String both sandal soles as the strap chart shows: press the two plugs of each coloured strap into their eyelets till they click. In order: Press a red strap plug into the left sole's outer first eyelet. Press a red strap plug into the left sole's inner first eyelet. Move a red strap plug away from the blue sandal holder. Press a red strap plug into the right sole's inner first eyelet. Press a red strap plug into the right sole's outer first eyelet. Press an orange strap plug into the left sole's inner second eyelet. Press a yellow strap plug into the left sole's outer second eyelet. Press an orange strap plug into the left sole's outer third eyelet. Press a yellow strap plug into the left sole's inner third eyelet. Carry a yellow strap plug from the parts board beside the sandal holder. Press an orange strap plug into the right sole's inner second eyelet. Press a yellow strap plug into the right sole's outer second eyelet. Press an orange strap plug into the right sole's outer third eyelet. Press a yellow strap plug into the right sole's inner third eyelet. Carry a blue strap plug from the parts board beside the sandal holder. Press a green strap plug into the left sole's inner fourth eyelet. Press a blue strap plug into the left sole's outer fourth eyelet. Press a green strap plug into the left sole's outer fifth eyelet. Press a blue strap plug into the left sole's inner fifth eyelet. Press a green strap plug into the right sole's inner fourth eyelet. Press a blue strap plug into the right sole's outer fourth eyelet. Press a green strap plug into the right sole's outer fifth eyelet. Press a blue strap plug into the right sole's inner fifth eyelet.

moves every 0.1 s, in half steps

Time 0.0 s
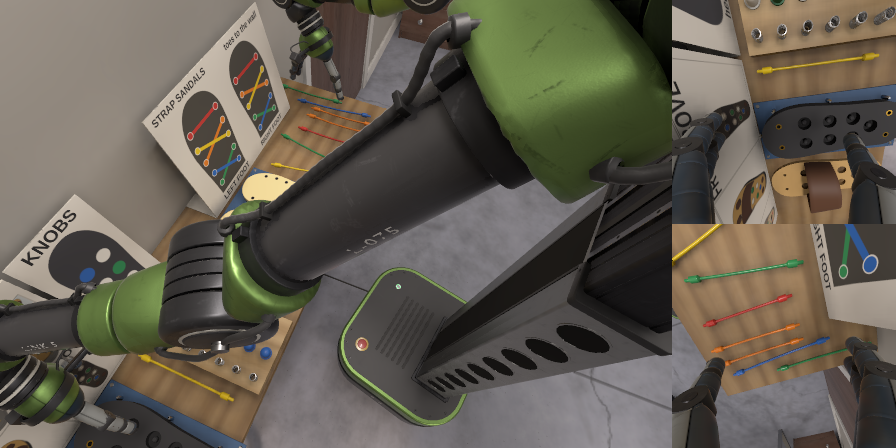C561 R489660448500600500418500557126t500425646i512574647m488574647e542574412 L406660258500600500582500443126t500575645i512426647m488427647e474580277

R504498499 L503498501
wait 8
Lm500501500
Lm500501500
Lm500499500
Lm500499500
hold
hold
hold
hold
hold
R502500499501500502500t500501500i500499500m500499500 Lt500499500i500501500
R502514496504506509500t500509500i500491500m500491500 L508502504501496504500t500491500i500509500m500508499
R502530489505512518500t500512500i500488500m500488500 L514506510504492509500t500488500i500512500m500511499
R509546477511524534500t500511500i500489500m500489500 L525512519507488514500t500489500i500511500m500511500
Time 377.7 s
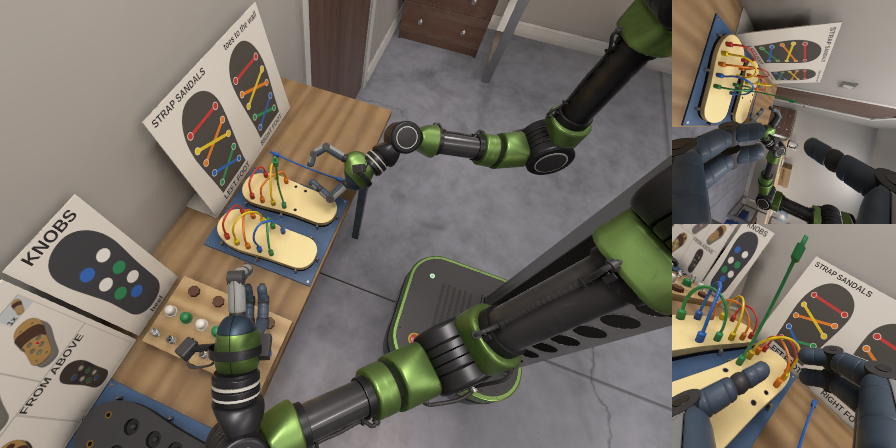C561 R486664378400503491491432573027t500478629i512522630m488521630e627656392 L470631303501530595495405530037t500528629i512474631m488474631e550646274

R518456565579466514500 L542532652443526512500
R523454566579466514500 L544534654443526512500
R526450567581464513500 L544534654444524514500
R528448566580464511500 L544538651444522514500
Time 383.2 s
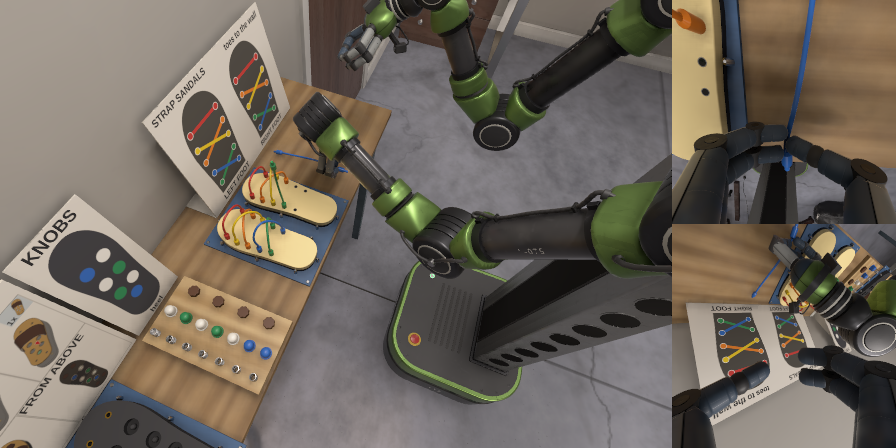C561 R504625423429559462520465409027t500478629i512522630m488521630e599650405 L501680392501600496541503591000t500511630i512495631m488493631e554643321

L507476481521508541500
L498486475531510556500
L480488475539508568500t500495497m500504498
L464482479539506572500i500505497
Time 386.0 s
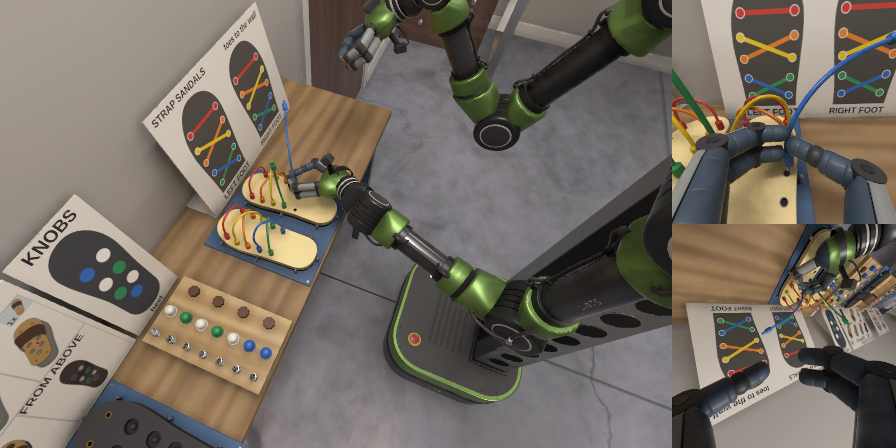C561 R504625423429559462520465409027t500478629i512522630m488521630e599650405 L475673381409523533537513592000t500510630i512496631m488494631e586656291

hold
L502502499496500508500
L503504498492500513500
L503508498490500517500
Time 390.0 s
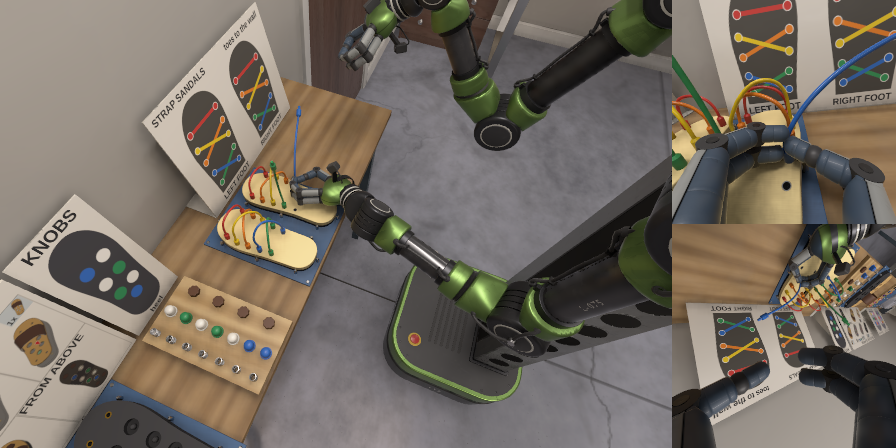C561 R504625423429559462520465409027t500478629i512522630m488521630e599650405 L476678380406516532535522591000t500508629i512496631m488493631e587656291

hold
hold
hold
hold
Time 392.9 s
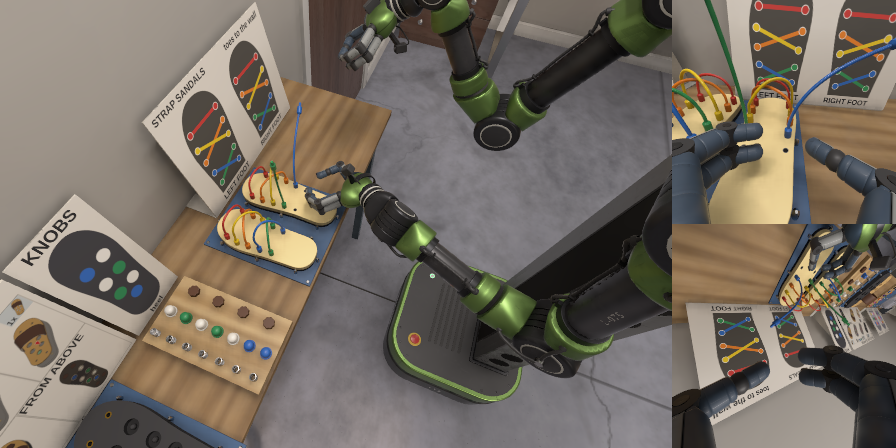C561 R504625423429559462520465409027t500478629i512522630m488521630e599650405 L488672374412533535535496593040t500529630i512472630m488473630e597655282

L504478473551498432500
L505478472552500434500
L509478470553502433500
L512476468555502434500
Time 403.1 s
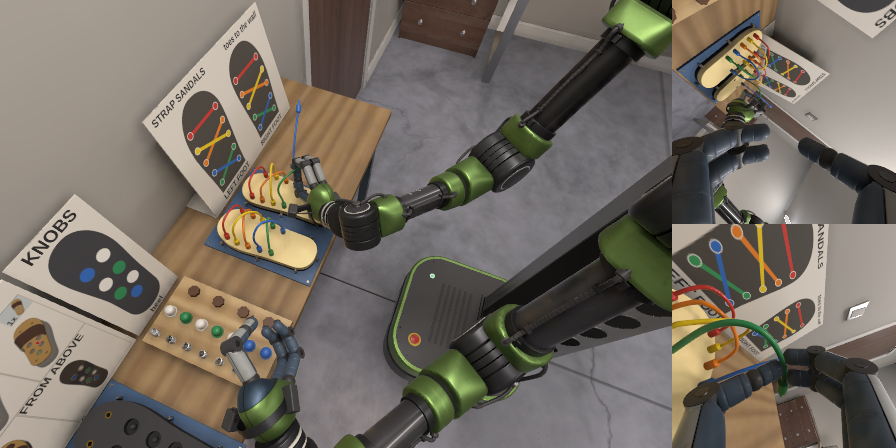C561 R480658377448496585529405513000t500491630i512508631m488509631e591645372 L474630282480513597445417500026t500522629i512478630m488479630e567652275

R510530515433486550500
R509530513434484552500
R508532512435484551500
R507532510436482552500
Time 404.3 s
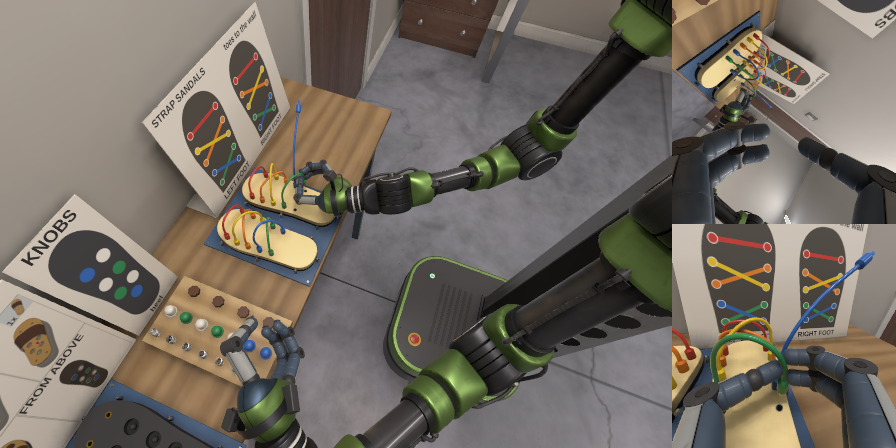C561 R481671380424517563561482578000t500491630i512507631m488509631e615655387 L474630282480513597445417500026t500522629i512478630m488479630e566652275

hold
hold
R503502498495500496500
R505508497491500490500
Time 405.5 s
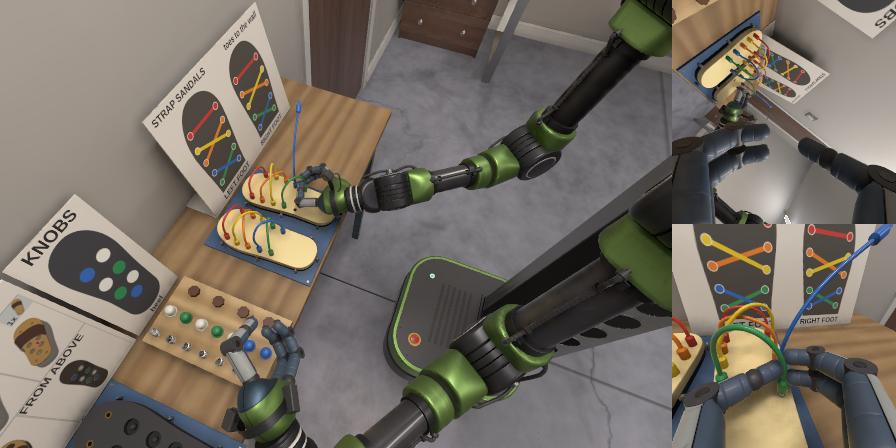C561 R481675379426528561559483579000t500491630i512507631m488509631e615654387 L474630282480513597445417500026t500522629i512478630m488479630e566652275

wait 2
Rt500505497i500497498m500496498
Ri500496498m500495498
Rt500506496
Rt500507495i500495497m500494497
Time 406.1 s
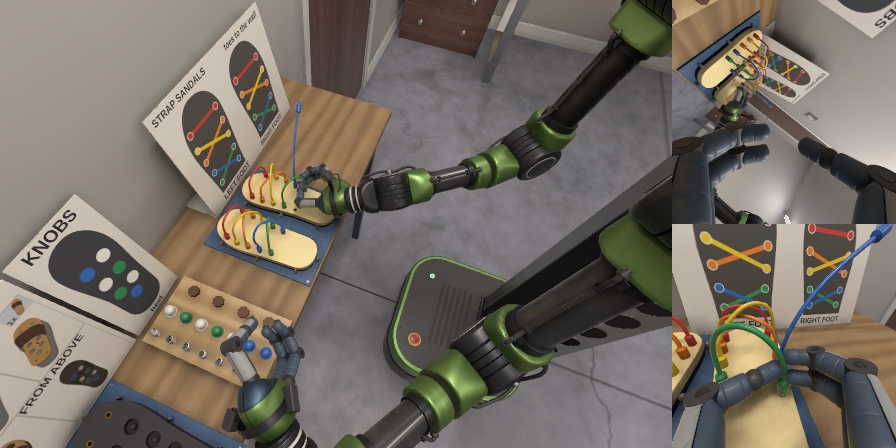C561 R481675379426528561559483579000t500491630i512507631m488509631e614654387 L474630282480513597445417500026t500522629i512478630m488479630e566652275

R503502501t500510493i500493495m500492496
R504504499
R504506499i500493496
R506508501
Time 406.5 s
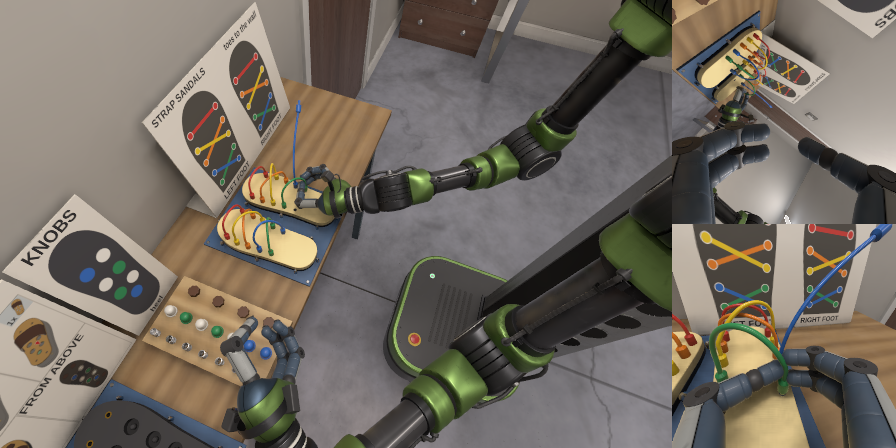C561 R481676379426528561559483579000t500492629i512507630m488509630e614654387 L474630282480513597445417500026t500522629i512478630m488479630e566652275

R506510501
R506512501
R503514501
R503516501
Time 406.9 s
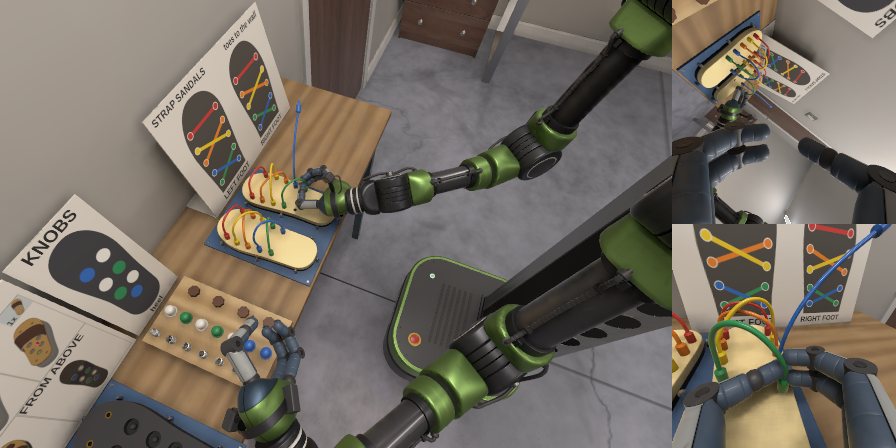C561 R481676379426528561559483579000t500492629i512507630m488509630e615654387 L474630282480513597445417500026t500522629i512478630m488479630e566652275

R503516501
R504518502
R504520502
R504522502t500509495 L501498502
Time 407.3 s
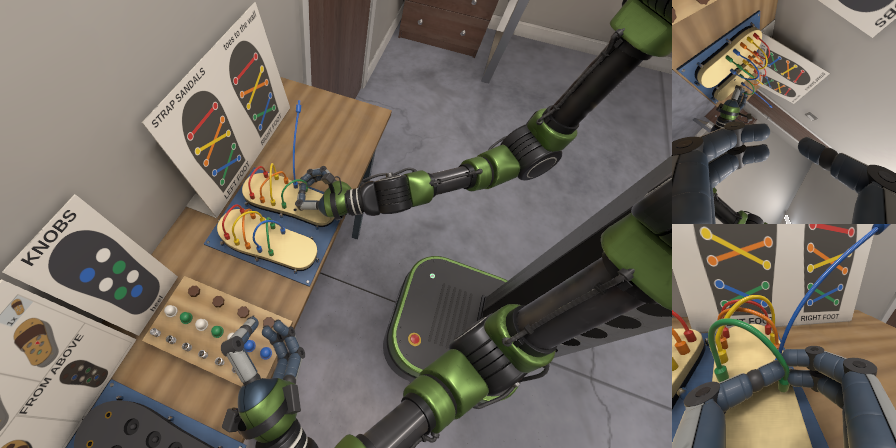C561 R481677378426528561559483579000t500493629i512506630m488510630e614654387 L474630282480513597445417500026t500522629i512478630m488479630e566652275

hold
hold
hold
hold
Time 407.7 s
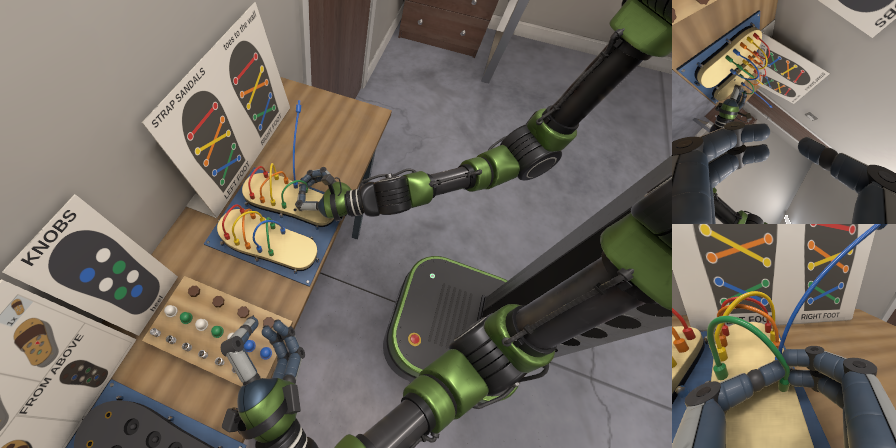C561 R481678378426528561559483579000t500493629i512506630m488510630e614654387 L474630282480513597445417500026t500522629i512478630m488479630e566652275

R504502502t500506496i500496498m500492497 L501500516488504511500t500507500i500494500m500493500
R504494502t500498498i500503499m500500499 L499504534474508522500
R504494502t500488500i500512500m500508500 L497510560458512538500
R504496499t500485501i500515501m500511500 L495514575446514549500t500502500
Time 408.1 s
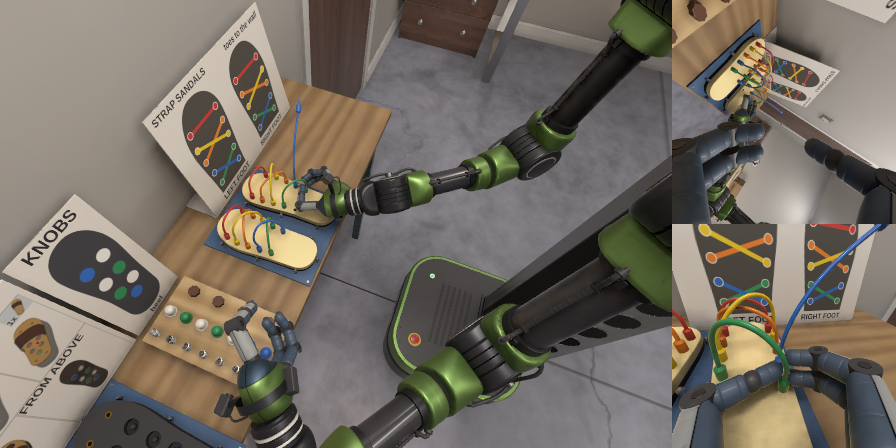C561 R481678379426529561559483579008t500487628i512512629m488513630e615655387 L474632288481526595457411516039t500529629i512473630m488473630e565652275

R509496496t500486502i500514502m500512501 L497518584440518557500
R514494493t500493501i500507501m500507501 L496518587437520560500
R523492487t500498500m500503500 L493522587438522561500
R530492480 L491524583439522560500
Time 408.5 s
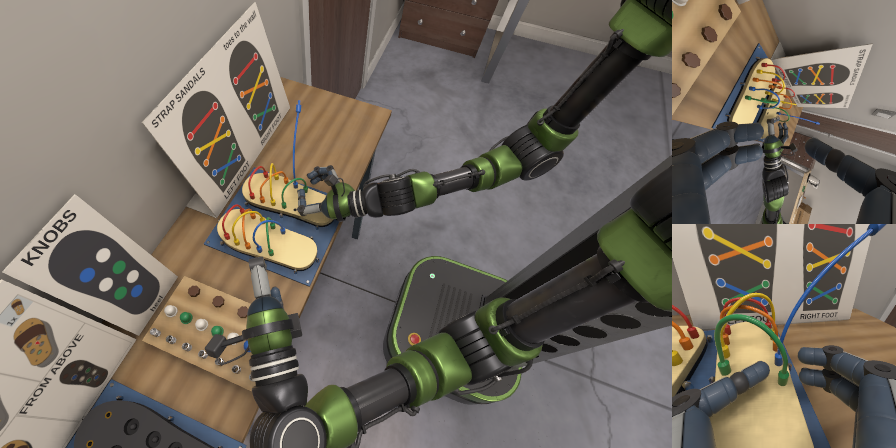C561 R483677377426528561559483579027t500477630i512522631m488522631e616655387 L472636301478549584488413548039t500529629i512472630m488472630e562651278

R540486470 L490526582439524560500
R547478466497500499500 L490526582442526561500
R547472490486500493500 L493524582442528561500
R539468519473500485500 L494524581442530561500
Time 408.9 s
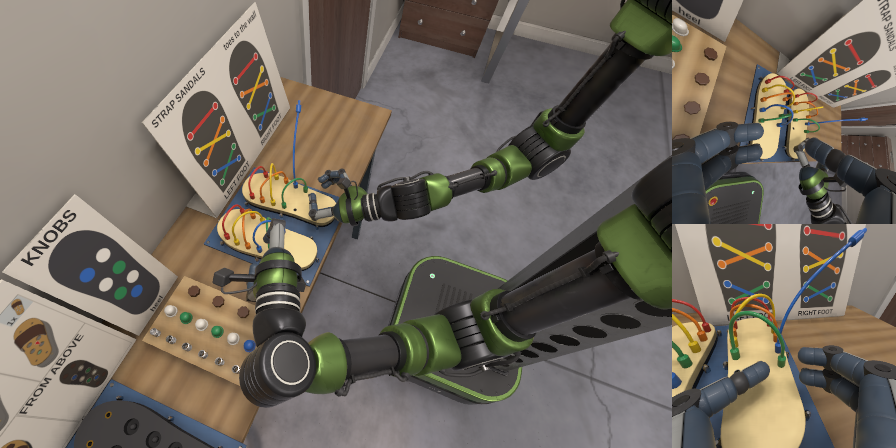C561 R490674372426530560559484579027t500478629i512522631m488522630e621655388 L470641314469567568525437574039t500529630i512472630m488472630e559651282

R531470549462498480500 L495522578442530561500
R523472562458496480500 L497522577444532560500
R519474567456492484500 L497522574444534560500
R517472568455490487500 L500520572444536560500
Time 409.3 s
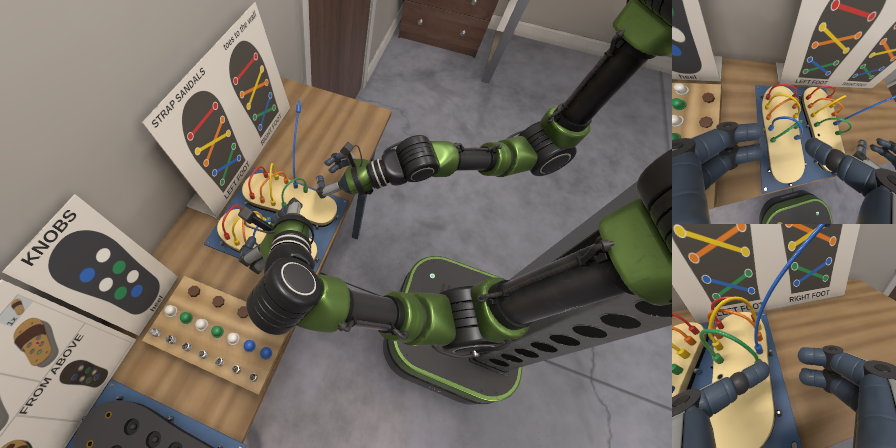C561 R495670383430554547555499583027t500478629i512522631m488522630e626656391 L468646329452573549558484580039t500529630i512472630m488472630e559651288

R521470568455486487500 L502520571444538560500
R527468569454484490500 L504518570444538557500
R533468570453480491500 L505518569443540555500
R538472574451478492500 L508516565443540555500
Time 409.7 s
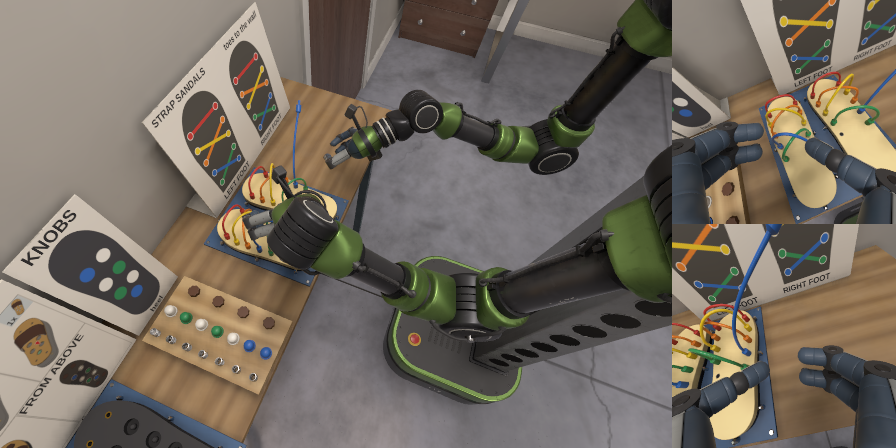C561 R499665394431568524547518586027t500478629i512522631m488522630e629656392 L468649340438569537572531562039t500529629i512472630m488472630e561652294

R544474579447474493500 L510516561442540554500
R549476587443472495500 L510516558442542554500
R557474595441468499500 L511514555441542552500
R563474600439466503500 L509512552441542552500
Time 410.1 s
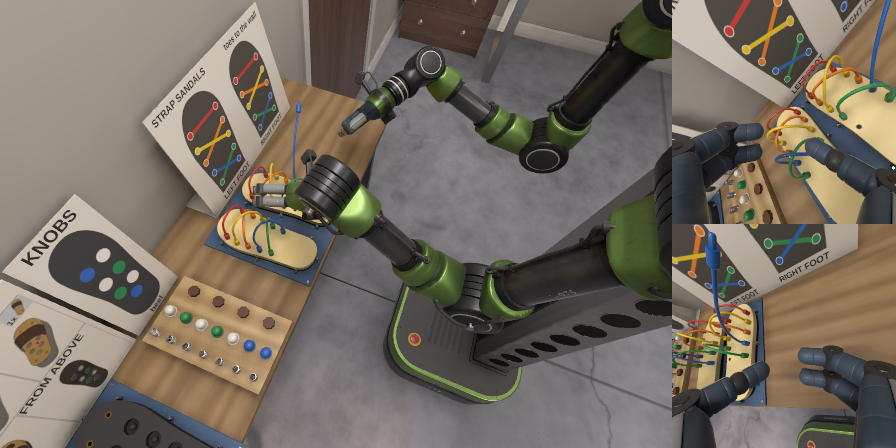C561 R507661408431572488534545582027t500478629i512522631m488522630e627656393 L469652350426559532567569527039t500529629i512472630m488472630e565653299

R565474596442468508500 L509508549440542550500
R561478587448472509500 L510506547439544549500
R551486565458478509500 L511502545438544547500
R539494546468484507500 L514502542439544546500
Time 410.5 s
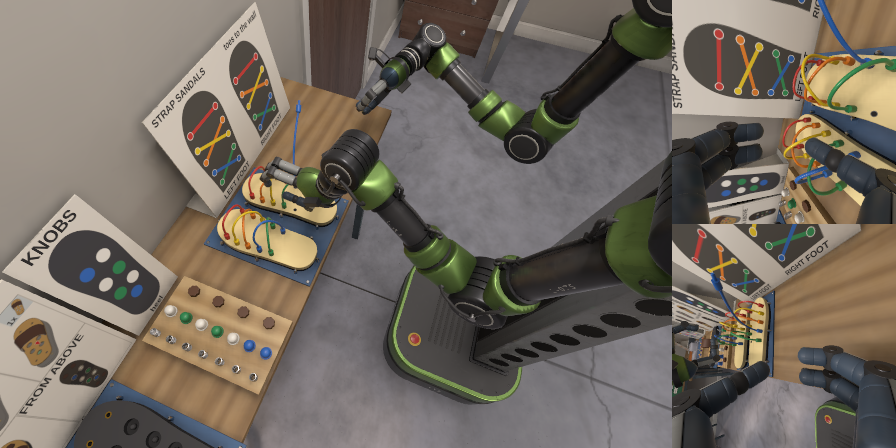C561 R517657422432560458518570570027t500478629i512522631m488522630e621655400 L470653358419548533545588483039t500529629i512472630m488472630e570653301

R523500523481490503500 L514500542439544546500
L515498540438542544500
L515496540435542544500
L515492540435542544500
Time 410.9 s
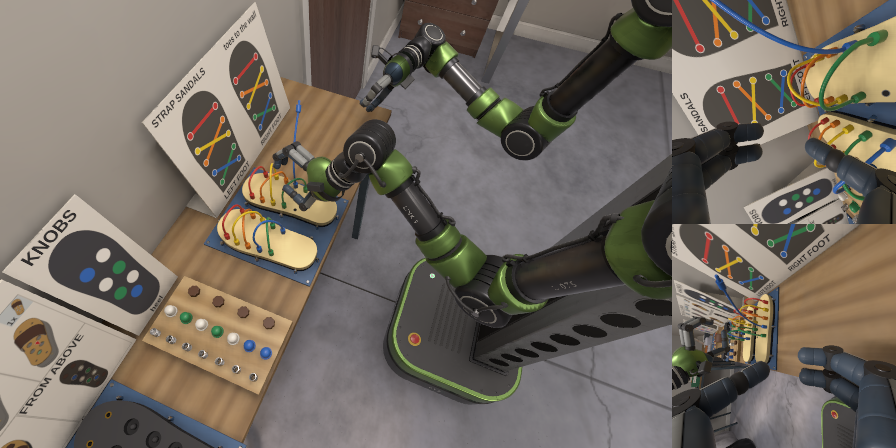C561 R519658424433556452515574566027t500478629i512522631m488522630e620655402 L472653365417541538517584448039t500529629i512472630m488472630e574654302

L515492540434542542500
R502498499 L516490542434542542500
L519488543433540543500
R502498499 L520488544431540541500
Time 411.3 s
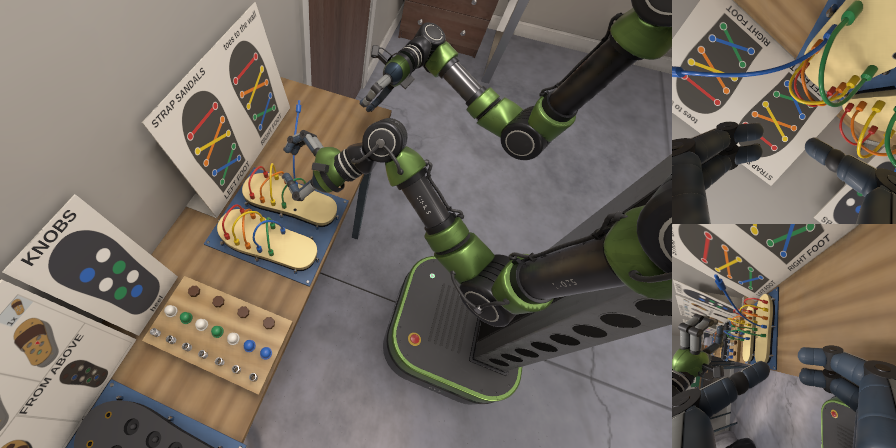C561 R519658424433556452515574566027t500478629i512522631m488522630e619655402 L474651372417536543483557420039t500529629i512472630m488472630e577654303

L523486545431538541500
L523486545430538540500
L524486546430536540500
L525486548430536540500
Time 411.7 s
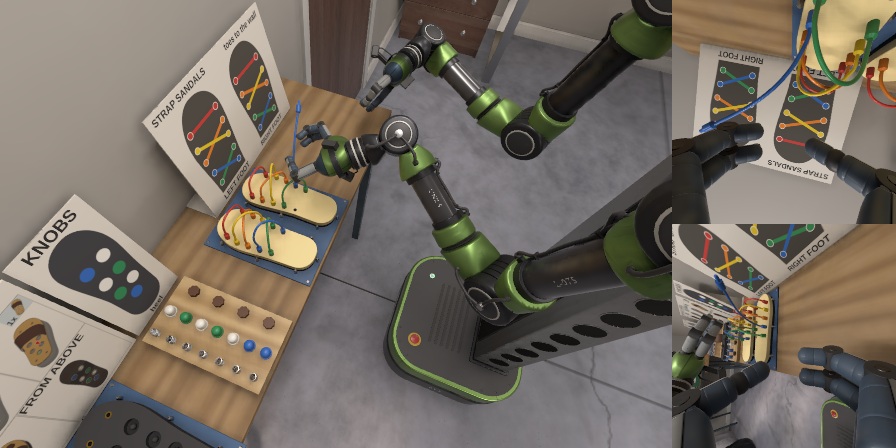C561 R519658424433556452515574566027t500478629i512522631m488522630e619655402 L479649382420536547452507413039t500529629i512472630m488472630e579654303

L526486550430534543500
L527486551430534543500
L529488553430532543500
L528490556431530541500
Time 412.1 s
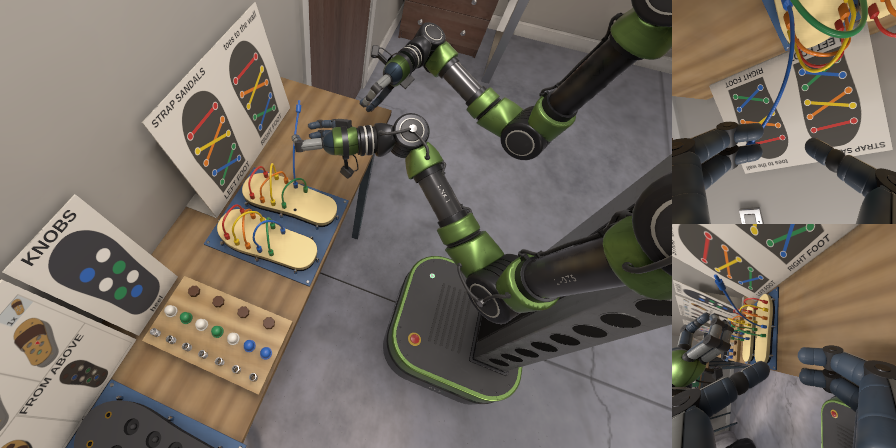C561 R519658424433557452515574566027t500478629i512522631m488522630e619655402 L483647391420537547440460431039t500529630i512472630m488472630e580654304

L526492553436526538500
L520496547447522533500
L509498538462518526500
L501502531473514518500
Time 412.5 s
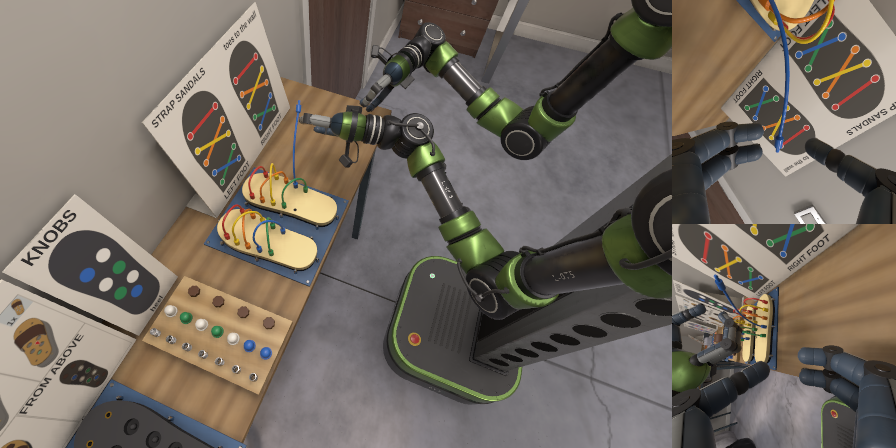C561 R519658424433556452515574566027t500478629i512522631m488522630e619655402 L486646399419536546443431455039t500529629i512472630m488472630e580654305

L498502518485508510500
hold
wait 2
L502498496500500500500
hold
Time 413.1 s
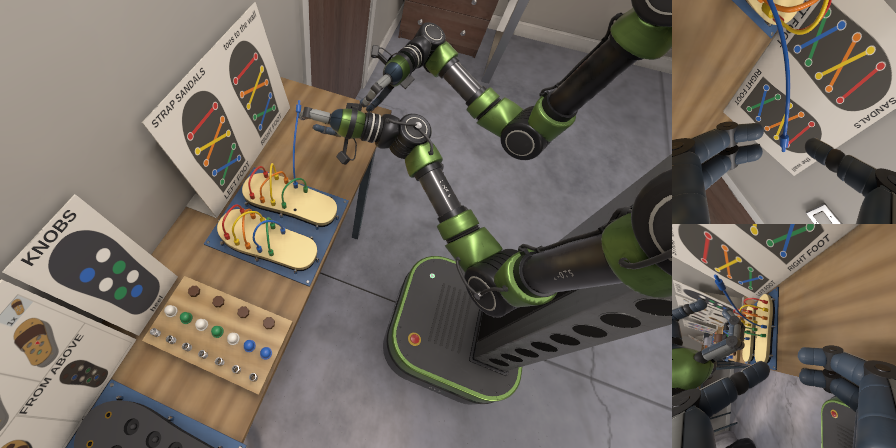C561 R519658424433556452515574566027t500478629i512522631m488522630e619655402 L485646401419536546444427460039t500529630i512472630m488472630e580654306

R499500496
hold
R499500496
hold
hold
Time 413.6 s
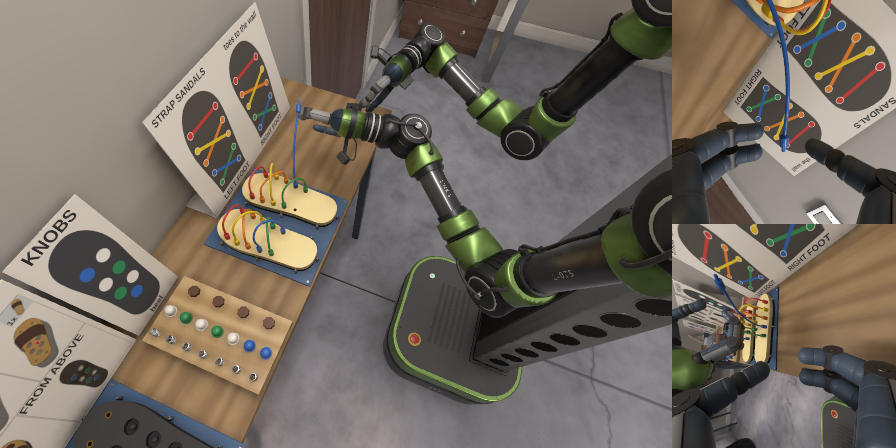C561 R519658424433557452515574566027t500478629i512522631m488522630e619655402 L485646401419536546444427460039t500529629i512472630m488472630e580654306

L491504504503498508500t500495500i500505500m500505500
L480510509506494513500
L470516516508492516500t500495500
R501500497 L465516516507494514500t500495500i500505500m500505500
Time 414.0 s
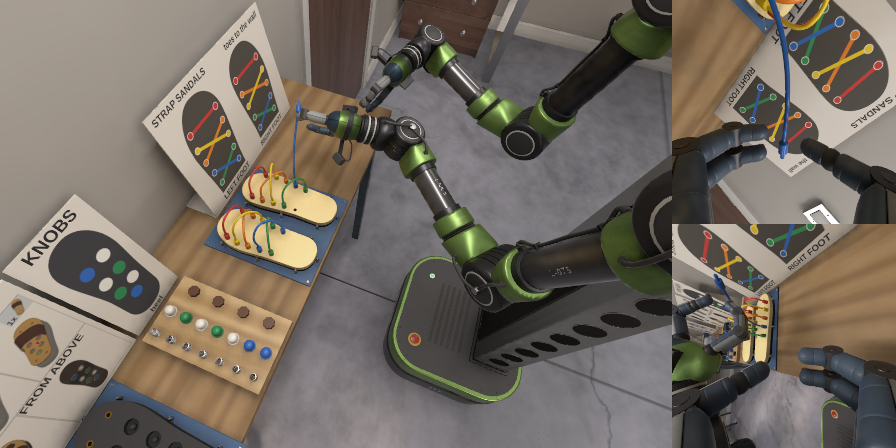C561 R519658424433557452515574566027t500478629i512522631m488522630e619655402 L482648403416529545451425456030t500524629i512477630m488477630e578653309

L468512514507496510500t500495500i500505500m500505500
L475508510503498505500t500495500
L486504505t500495500i500505500m500504500
Lt500495500i500505500m500504500
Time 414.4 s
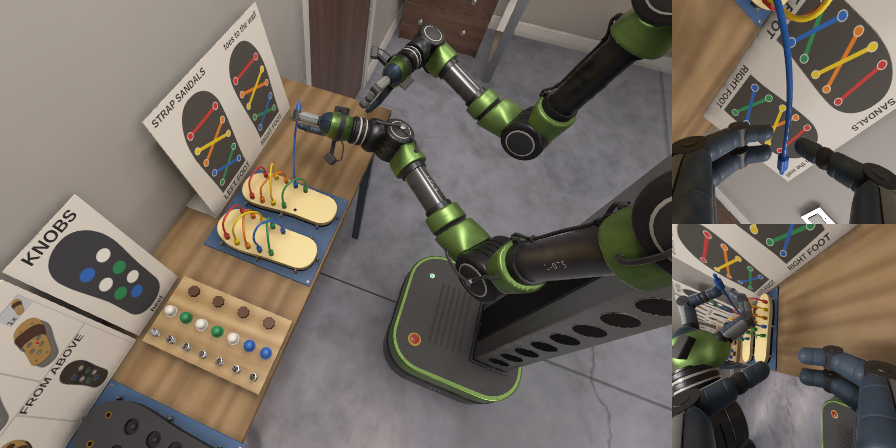C561 R519658423433557452515574566027t500478629i512522631m488522630e620655402 L478650405414526544454425454019t500518629i512482630m488482630e576652312

Lt500495500m500504500
Lt500495500i500505500m500504500
Lt500495500i500505500m500504500
Lt500495500m500504500
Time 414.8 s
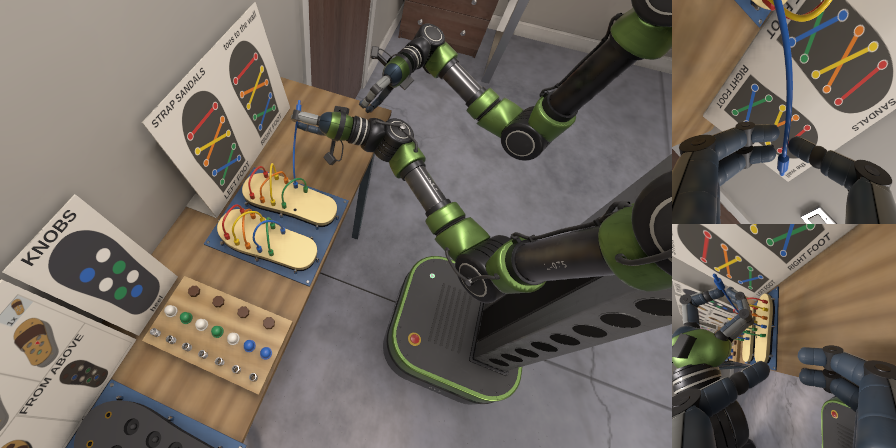C561 R519658423433556452515574566027t500478629i512522631m488522630e620655402 L477650405414526544454425454008t500512629i512488630m488486630e576652312

Lt500495500i500505500m500504500
Lt500495500i500505500m500504500
Lt500495500m500505500
Lt500494500i500505500m500500501
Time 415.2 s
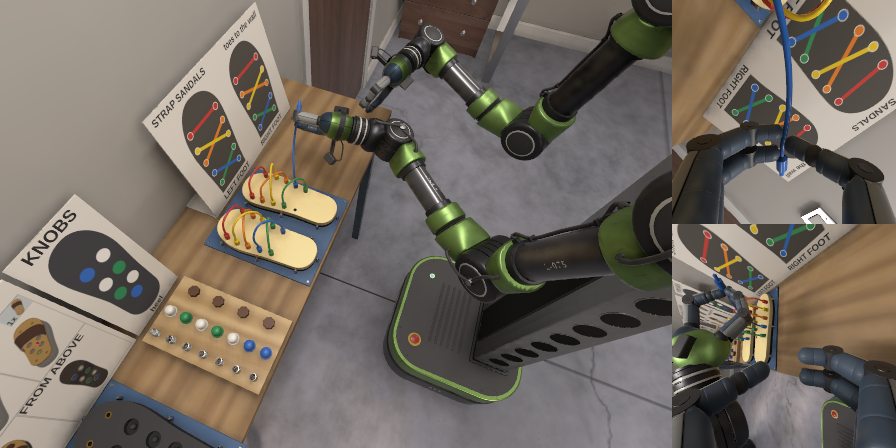C561 R519658423433556452515574566027t500478629i512522631m488522630e620655402 L477650405414526544454425454002t500509631i512490632m488489631e576652312

Lt500499499i500506499m500499500
Lt500496497i500504498m500502499
Lt500495496i500504497m500505498
L501498497
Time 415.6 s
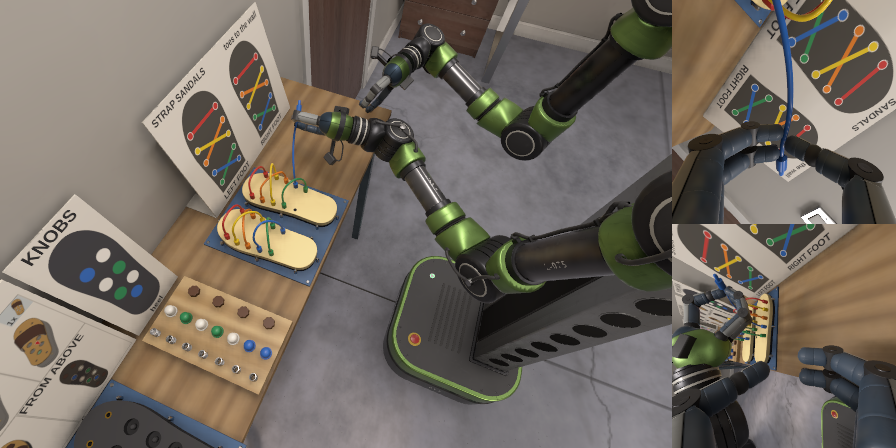C561 R519658423433556452515574566027t500478629i512522631m488522630e620655402 L477650405414526544454425454001t500509631i512491632m488490631e576652312

L499498496
hold
hold
hold
L503494491512498504500
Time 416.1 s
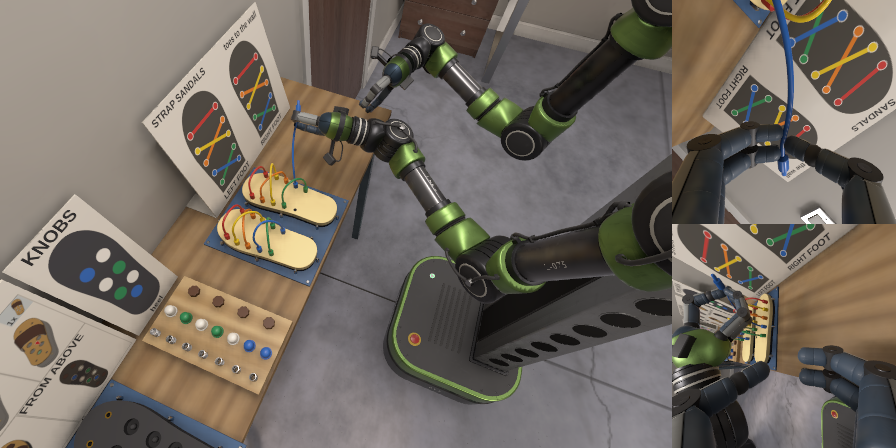C561 R519658423433556452515574566027t500478629i512522631m488522630e620655402 L477650404414526544453425454001t500509631i512490631m488490631e576652312

L502488482529496507500
L502482470551492511500
L500478461567488513500
L500478457578484515500
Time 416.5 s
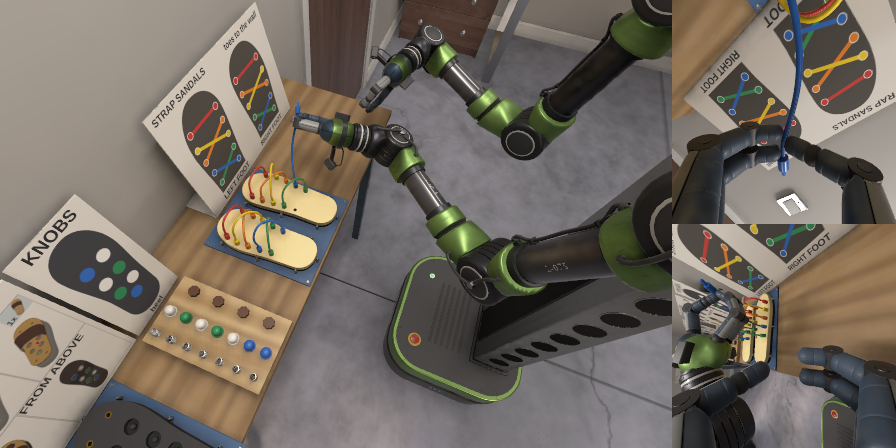C561 R519658423433556452515574566027t500478629i512522631m488522630e620655402 L477647401412510545459436435001t500509631i512491631m488490631e576652311

L501478456581482513500t500494497i500505498
L500482457583480512500t500494496m500504498
L500484457583480509500t500493496i500506497
L500488457583478505500m500505498
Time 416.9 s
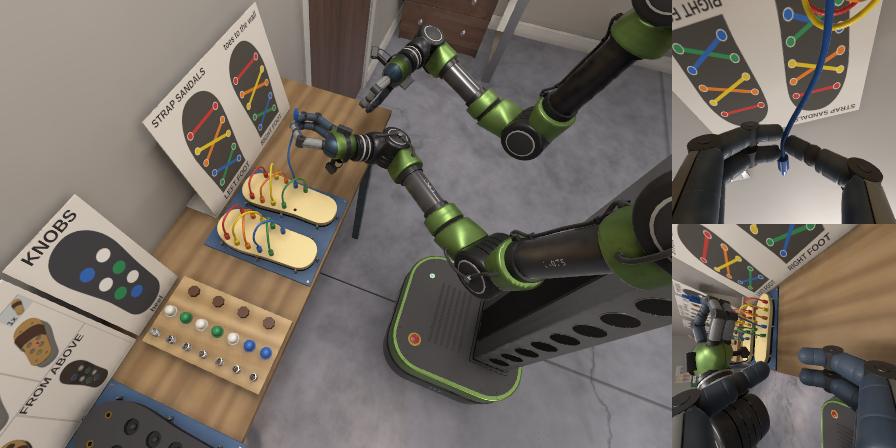C561 R519658423433556452515574566027t500478629i512522631m488522630e620655402 L477643393407484534471472409001t500508630i512491631m488490631e575651314

L501492458583478502500t500492496
L500496461581478498500
L500500461582478496500
L500504461582478493500
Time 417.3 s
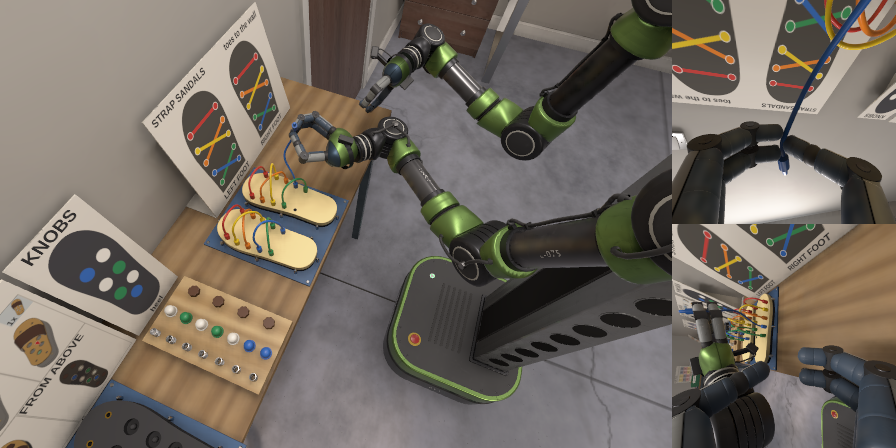C561 R519658423433556452515574566027t500478629i512522631m488522630e620655402 L477643386405473512483518403000t500508631i512490632m488490631e573649320

L500508461583480490500t500493495
L500512461583482487500
L499514462583484483500
L500516464583486480500
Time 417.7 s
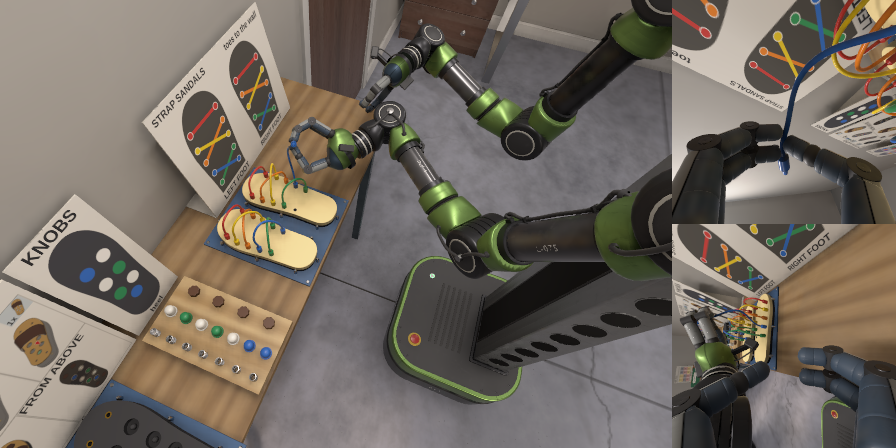C561 R519658423433556452515574566027t500478629i512522631m488522630e620655402 L477645379403479489496563422000t500508630i512490632m488491631e571648322

L500518464582488478500
L501520466582492478500
L499522467582494478500
L499526467581498477500
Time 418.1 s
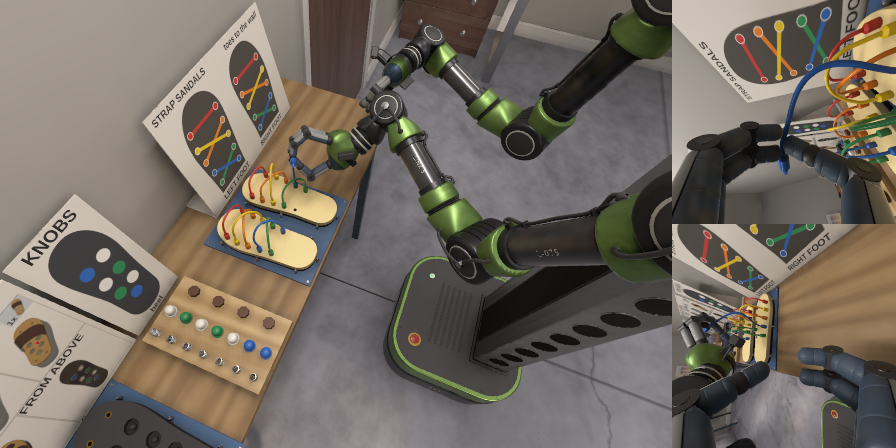C561 R519658423433556452515574566027t500478629i512522631m488522630e620655402 L476649374403500478509592461000t500508630i512490632m488491631e571649319

L500528468583500476500
L500530471583504476500
L500530471583506476500
L499532474581510477500
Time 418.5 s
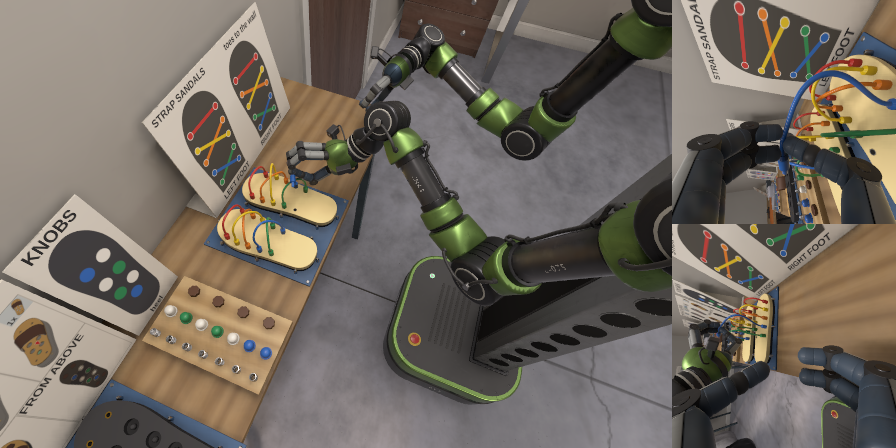C561 R519658423433556452515574566027t500478629i512522631m488522630e620655402 L476654369404521482521598502000t500508630i512490632m488491631e574652310

L499532474581514477500i500507497
L500534478580516480500
L501534480581518481500
L500534483579520485500
